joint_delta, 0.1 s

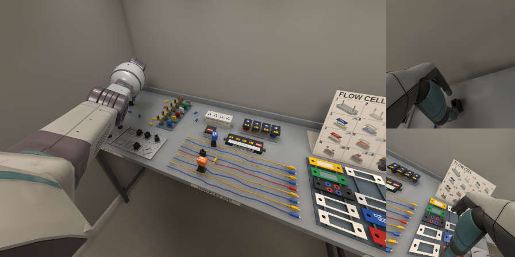R joints 77 54 -36 131 -128 100 -127, 629 -230 222, 0 0 -100, 100 0 0, 119, tips 21 -14 152, 30 130 154, 6 130 155. L joints 90 45 -9 24 -11 -89 82, 689 943 53, 0 0 -100, 51 -86 0, 19, tips 21 -30 153, 23 -86 155, 9 -54 93. Torso joints 454. Base. Head 36 40. Camera 198 50 561, 62 45 -64, 59 -81 0

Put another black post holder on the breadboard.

L500495499481498518509497t500497500i500504500m500500500 B500500500
